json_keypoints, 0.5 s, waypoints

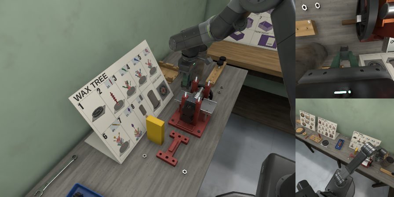R 565 -317 66, 0 -1 -100, 0 100 -1, 26. Camera 327 355 626, 42 -59 -69, -84 -54 -5
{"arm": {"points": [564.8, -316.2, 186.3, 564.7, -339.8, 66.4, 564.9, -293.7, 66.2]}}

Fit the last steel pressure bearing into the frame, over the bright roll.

{"arm": {"points": [521.2, -278.4, 332.3, 521.2, -296.5, 212.4, 521.3, -261.4, 212.2]}}
